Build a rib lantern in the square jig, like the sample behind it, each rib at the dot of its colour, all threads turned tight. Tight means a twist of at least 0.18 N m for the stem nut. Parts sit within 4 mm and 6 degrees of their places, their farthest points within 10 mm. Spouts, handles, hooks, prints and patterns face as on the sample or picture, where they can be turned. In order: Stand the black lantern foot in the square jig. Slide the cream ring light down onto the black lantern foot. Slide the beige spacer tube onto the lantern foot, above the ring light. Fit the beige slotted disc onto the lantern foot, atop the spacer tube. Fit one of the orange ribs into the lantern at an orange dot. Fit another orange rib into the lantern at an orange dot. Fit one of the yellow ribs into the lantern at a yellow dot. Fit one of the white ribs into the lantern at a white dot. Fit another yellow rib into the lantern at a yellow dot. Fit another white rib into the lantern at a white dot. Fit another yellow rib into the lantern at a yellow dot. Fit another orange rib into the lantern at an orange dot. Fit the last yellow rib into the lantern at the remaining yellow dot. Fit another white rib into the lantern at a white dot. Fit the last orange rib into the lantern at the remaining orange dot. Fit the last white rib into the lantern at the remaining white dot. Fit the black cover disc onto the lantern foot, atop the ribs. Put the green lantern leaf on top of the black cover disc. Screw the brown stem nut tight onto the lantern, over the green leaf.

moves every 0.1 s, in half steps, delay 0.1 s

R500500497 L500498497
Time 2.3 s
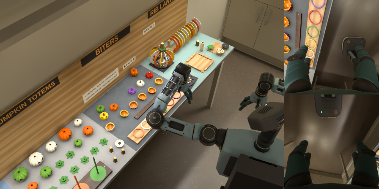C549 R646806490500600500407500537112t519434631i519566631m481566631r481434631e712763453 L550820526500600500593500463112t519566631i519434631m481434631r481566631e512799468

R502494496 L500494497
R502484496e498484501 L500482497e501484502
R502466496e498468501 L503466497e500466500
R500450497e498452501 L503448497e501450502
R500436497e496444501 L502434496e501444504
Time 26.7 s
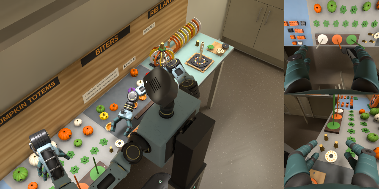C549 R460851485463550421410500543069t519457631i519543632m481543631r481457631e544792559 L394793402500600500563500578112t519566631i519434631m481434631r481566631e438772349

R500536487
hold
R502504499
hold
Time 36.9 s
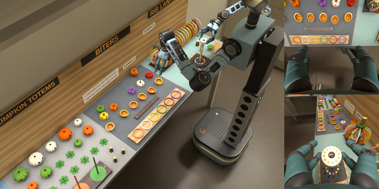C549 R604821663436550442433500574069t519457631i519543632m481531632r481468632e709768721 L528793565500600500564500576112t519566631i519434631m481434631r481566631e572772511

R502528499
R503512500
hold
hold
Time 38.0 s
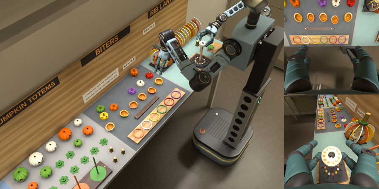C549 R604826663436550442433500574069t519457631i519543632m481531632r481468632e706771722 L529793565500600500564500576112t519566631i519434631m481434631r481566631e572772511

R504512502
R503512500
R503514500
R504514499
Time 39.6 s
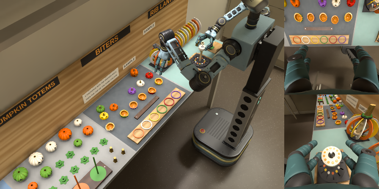C549 R604835664436550442433500574069t519457631i519543632m481531632r481468632e704776722 L529793565500600500564500576112t519566631i519434631m481434631r481566631e572772511

R502514499
R502512499
R502512499
R503498500
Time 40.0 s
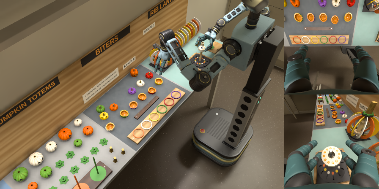C549 R604838664436550442433500574069t519457631i519543632m481531632r481468632e704778722 L529793565500600500564500576112t519566631i519434631m481434631r481566631e572772511

R502496499
hold
hold
hold
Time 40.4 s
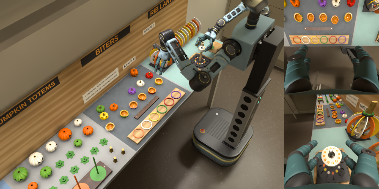C549 R604838664436550442433500574069t519457631i519543632m481531632r481468632e704778722 L529793565500600500564500576112t519566631i519434631m481434631r481566631e572772511

hold
R500494500
R500490500
R500490500
hold
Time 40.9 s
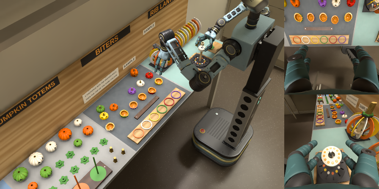C549 R604837664436550442433500574069t519457631i519543632m481531632r481468632e704777722 L529793565500600500564500576112t519566631i519434631m481434631r481566631e572772511

hold
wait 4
R503500497502498499500
R505504496505498496500
R505506496507496496500
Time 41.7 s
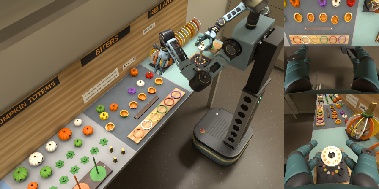C549 R604837664437551441432500574069t519457631i519543632m481531632r481468632e704777722 L529793565500600500564500576112t519566631i519434631m481434631r481566631e572772511

R503508497
R502508499
R503510500502500499500
R503508500
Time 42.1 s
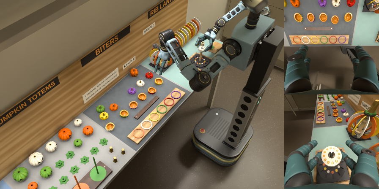C549 R604838663438553442431499573069t519457631i519543632m481531632r481468632e702776722 L529793565500600500564500576112t519566631i519434631m481434631r481566631e572772511

hold
hold
hold
R503522500
R503546500
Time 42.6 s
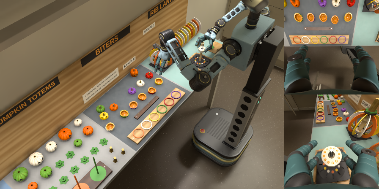C549 R604839663439554442431499573069t519457631i519543632m481531632r481468632e701776722 L529793565500600500564500576112t519566631i519434631m481434631r481566631e572772511

R503566500
R503574500
R503578500
R503578500
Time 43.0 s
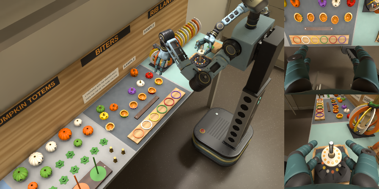C549 R604848663439554442431499573069t519457631i519543632m481531632r481468632e700782722 L529793565500600500564500576112t519566631i519434631m481434631r481566631e572772511

R503572500
R504560499
R504548499
R503534500
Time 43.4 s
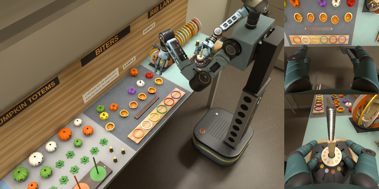C549 R604861663439554442431499572069t519457631i519543632m481531632r481468632e699791720 L529793565500600500564500576112t519566631i519434631m481434631r481566631e572772511

R503520500
hold
R503502500
hold
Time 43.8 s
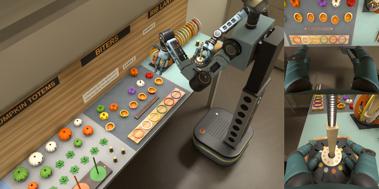C549 R605865663439554442431499573069t519457631i519543632m481531632r481468632e699795719 L529793565500600500564500576112t519566631i519434631m481434631r481566631e572772511

hold
Rm500492499r500509499
Rm500501500r500501500
Rt500498500i500502500m500502500r500498500
Rt500499500i500501500m500502500r500497500
Rt500502500i500498500r500498500
Rt500502500
Ri500498500m500506500r500494500
Rm500510499r500493499
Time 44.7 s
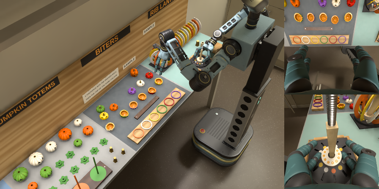C549 R605865663439554442431499573068t519458631i519542632m481533632r481465632e699795719 L529793565500600500564500576112t519566631i519434631m481434631r481566631e572772511

R507494505m500508499
R517486514
R528478524
R534472529e541474502
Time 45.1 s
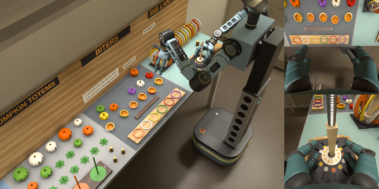C549 R605865664439554442431499573067t519458631i519542632m481542632r481458631e700794719 L529793565500600500564500576112t519566631i519434631m481434631r481566631e572772511

R537464532500502500500
R535452538503506497500
R531448540507514489500
R521452540513522481500
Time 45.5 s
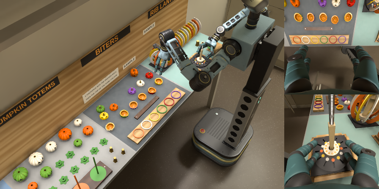C549 R611859669438554444432499574067t519458631i519542632m481542631r481458631e708789719 L529793565500600500564500576112t519566631i519434631m481434631r481566631e572772511

R511460538516530476500
R504464539520536470500e501440507
R498464544522548461500e500470503
R492464556524562451500e485488504
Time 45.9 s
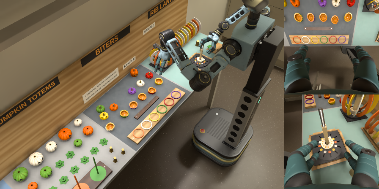C549 R614852676438566458444500583067t519458631i519542632m481542631r481458631e710777721 L529793565500600500564500576112t519566631i519434631m481434631r481566631e572772511

R487464566525572443500e448482513
R484464571521576438500
R481468571514576433500
R481474568506576430500
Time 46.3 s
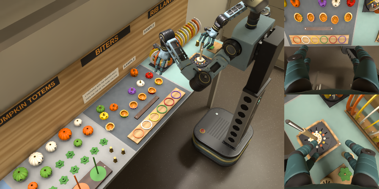C549 R612847687452587488477501597067t519458631i519542632m481542631r481458631e705773722 L529793565500600500564500576112t519566631i519434631m481434631r481566631e572771511

R485484560499572433500
R488494552494564440500
R493512538492548457500
R495522525494532471500e444500492
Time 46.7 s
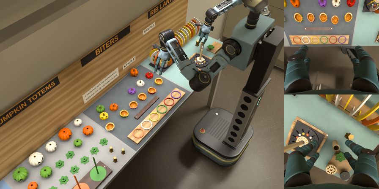C549 R610844698487599502520501598067t519458631i519542632m481542631r481458631e686769723 L528793565500600500564500576112t519566631i519434631m481434631r481566631e572771511

R499522514496516485500
hold
hold
hold
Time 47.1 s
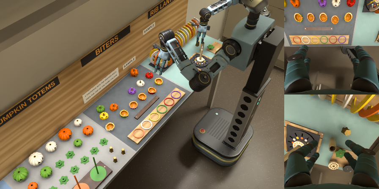C549 R609847701500600500533500594067t519458631i519542632m481542631r481458631e680769722 L529793565500600500564500576112t519566631i519434631m481434631r481566631e572772511

hold
R503524503t500511500i500489500m500489500r500512500
R502548506
R504564507t500503500i500498500m500498500r500502500
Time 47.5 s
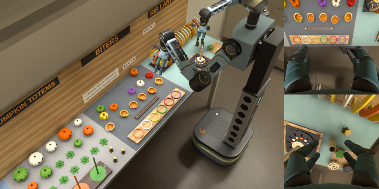C549 R609849702500600500533500594057t519464631i519537632m481538632r481463631e679770722 L529793565500600500564500576112t519566631i519434631m481434631r481566631e572772511

R504560505t500509498i500486497m500486497r500514497
R504540502t500503500i500497500m500496500r500503500
R504520499t500510498i500486497m500486497r500514497
Rt500499501i500502501m500502501r500498501
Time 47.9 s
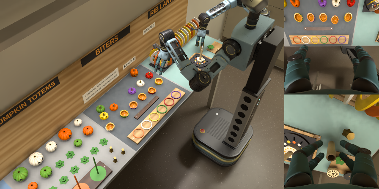C549 R609858702500600500533500594041t519471631i519528631m481528631r481472630e678774722 L529793565500600500564500576112t519566631i519434631m481434631r481566631e572772511

hold
Rt500496501i500506501
Ri500503500
Rm500501500
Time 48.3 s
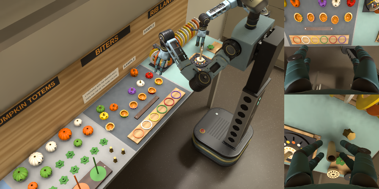C549 R609859702500600500533500594043t519470631i519530631m481530631r481471631e678775722 L529793565500600500564500576112t519566631i519434631m481434631r481566631e572772511

hold
Rm500490501r500510501
Rm500483496r500517496
Rm500483496r500517496
Rm500484495r500516495
Rm500484494r500516494
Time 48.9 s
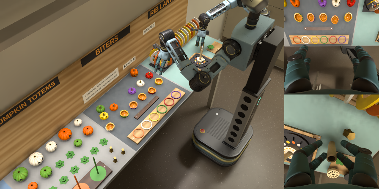C549 R609859702500600500533500594044t519470631i519530631m481519630r481481630e678775722 L529793565500600500564500576112t519566631i519434631m481434631r481566631e572772511

hold
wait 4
R503494500
R502484499
R502466496
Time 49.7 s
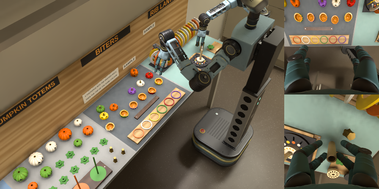C549 R609859702500600500533500594044t519470631i519530631m481519630r481482630e678775722 L529793565500600500564500576112t519566631i519434631m481434631r481566631e572772511

R501448492
R499426480e502464499
R494406468
R490390451
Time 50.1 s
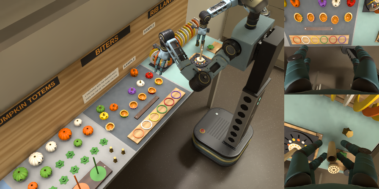C549 R609851701500600500533500594044t519470631i519530631m481519630r481482630e679771722 L529793565500600500564500576112t519566631i519434631m481434631r481566631e572772511

R487382435
R484380422
R482384410
R481390406e449446477
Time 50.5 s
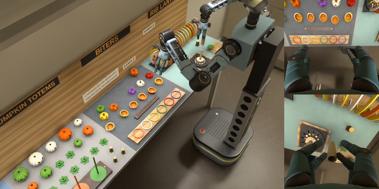C549 R607832691499600500533500594044t519470631i519530631m481519630r481482630e677764721 L529793565500600500564500576112t519566631i519434631m481434631r481566631e572772511

R481396403
R483412412
R486432421
R490460438
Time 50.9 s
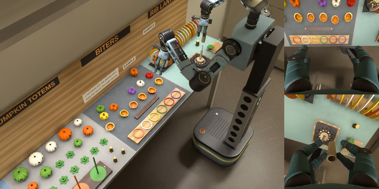C549 R603815676500600500533500594044t519470631i519530631m481519630r481482630e668755717 L529793565500600500564500576112t519566631i519434631m481434631r481566631e572772511

R493486454
R495508470
R499520483
R501522492
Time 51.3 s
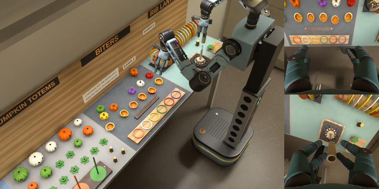C549 R601811667500600500533500594044t519470631i519530631m481519630r481482630e662752714 L529793565500600500564500576112t519566631i519434631m481434631r481566631e572772511

R502520496
hold
hold
hold
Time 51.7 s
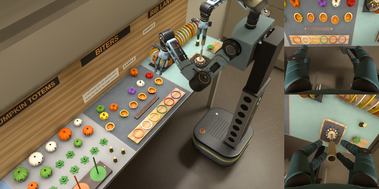C549 R601814666500600500533500594044t519470631i519530631m481519630r481482630e661754713 L529793565500600500564500576112t519566631i519434631m481434631r481566631e572772511

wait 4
R504502502
R503506503499500498500
R501512502
R501514502
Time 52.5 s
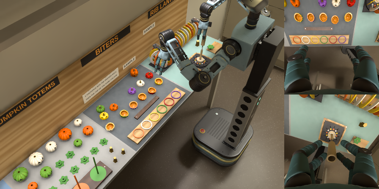C549 R601815666500600499533500594044t519470631i519530631m481519630r481482630e661754713 L529793565500600500564500576112t519566631i519434631m481434631r481566631e572772511

R503514500
R503512500
R503512500
R503514500
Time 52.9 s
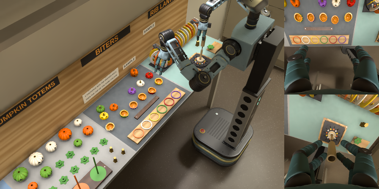C549 R601817666501600499533501594044t519470631i519530631m481519630r481482630e661755714 L529793565500600500564500576112t519566631i519434631m481434631r481566631e572772511

R503514500
R503514500
R503512500
R503512500
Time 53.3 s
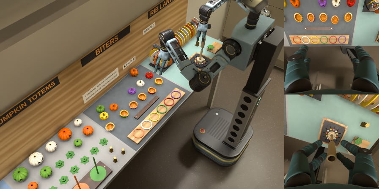C549 R601819666501600499533501594044t519470631i519530631m481519630r481482630e660757714 L529793565500600500564500576112t519566631i519434631m481434631r481566631e572772511

R504512499
R504514499
R504514502
R504514502
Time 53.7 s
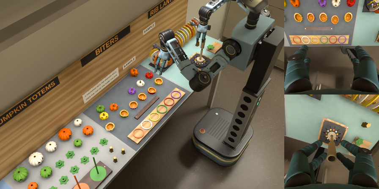C549 R601822666501600499533501594044t519470631i519530631m481519630r481482630e660758714 L529793565500600500564500576112t519566631i519434631m481434631r481566631e572772511

R503514500
R503514500e496502498
R503512500e495500497
R503512500
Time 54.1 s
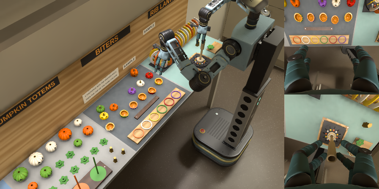C549 R601824666501600499533501594044t519470631i519530631m481519630r481482630e660759714 L529793565500600500564500576112t519566631i519434631m481434631r481566631e572772511

R503512500
R503514500
R503512500
hold
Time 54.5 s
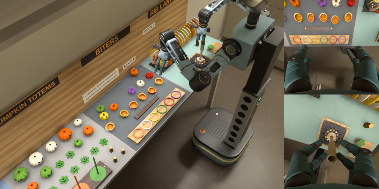C549 R601827666501600499533501594044t519470631i519530631m481519630r481482630e659759714 L529793565500600500564500576112t519566631i519434631m481434631r481566631e572771511

hold
hold
R503518500
R503538500
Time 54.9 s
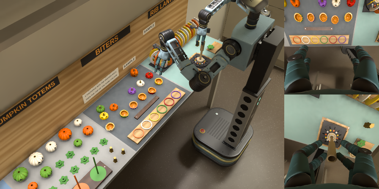C549 R601828666501600499533501594044t519470631i519530631m481519630r481482630e659759714 L529793565500600500564500576112t519566631i519434631m481434631r481566631e572771511

R503558500
R504566502
R503568500
R504568502e489528496
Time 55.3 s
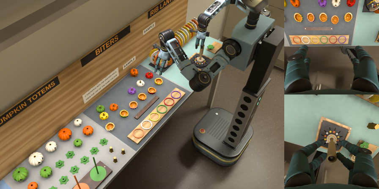C549 R601837666501600499533501594044t519470631i519530631m481519630r481482630e658763714 L529793565500600500564500576112t519566631i519434631m481434631r481566631e572771511

R503558500
R503548500
R503536500
R503528500
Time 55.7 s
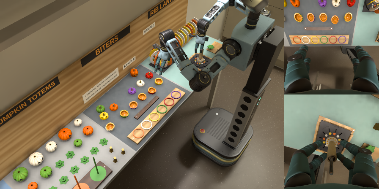C549 R601847666501600499533500594044t519470631i519530631m481519630r481482630e656768713 L529793565500600500564500576112t519566631i519434631m481434631r481566631e572772511

hold
R504508499
hold
hold
